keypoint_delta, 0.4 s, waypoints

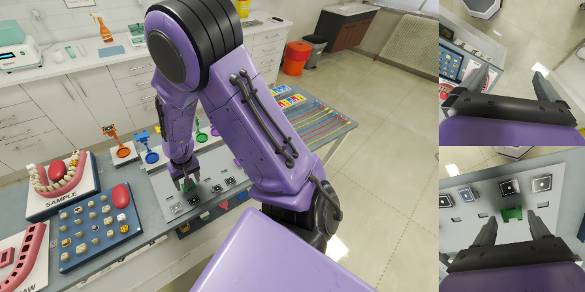R -117 594 351, 0 100 0, -86 0 -50, 65. L -533 307 -235, 0 100 0, -61 0 -80, 94. Base. Head -53 48. Camera 650, 0 75 66, 100 0 0

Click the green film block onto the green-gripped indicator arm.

R499529501 L500500501 B500500501
